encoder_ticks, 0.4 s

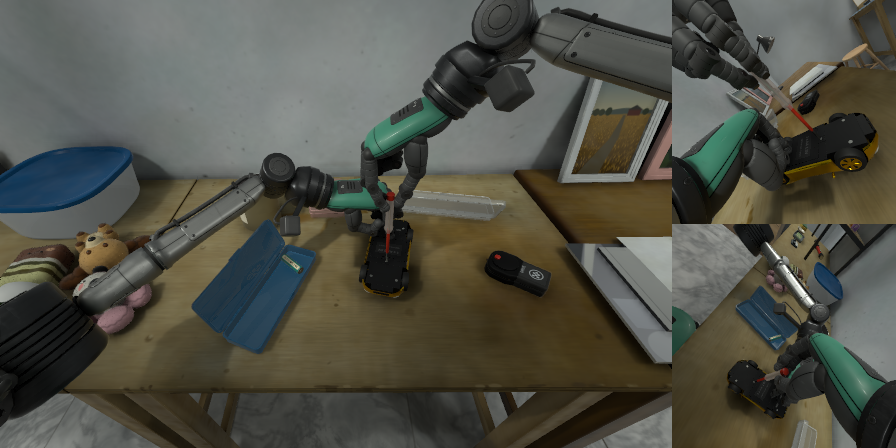R joints 114 35 -86 86 115 -72 -37, 559 -39 167, -2 -7 -100, 6 100 -7, 2, tips 15 38 124, 24 56 125, 6 53 125, -10 43 56, -22 41 51. L joints 74 25 -57 74 110 -54 -62, 613 -49 52, 7 -48 -87, -8 87 -49, 0, tips 21 -44 80, 17 -47 124, 6 -43 74, -10 -40 66, -23 -39 60. Torso joints 123. Base. Head 5 25. Camera 220 7 420, 75 7 -66, 8 -100 -2
3343,2446,1074,3022,3355,1226,1630,2,15,38,124,24,56,125,6,53,125,-10,43,56,-22,41,51,2893,2329,1400,2886,3302,1437,1339,0,21,-44,80,17,-47,124,6,-43,74,-10,-40,66,-23,-39,60,123,0,0,2048,2101,2328

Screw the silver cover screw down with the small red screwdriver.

3345,2444,1071,3022,3345,1230,1658,0,17,55,117,21,44,120,6,48,123,-10,43,56,-21,41,52,2889,2326,1396,2877,3299,1436,1333,0,21,-44,80,17,-45,123,6,-44,75,-10,-40,67,-22,-38,60,122,0,0,2048,2099,2328
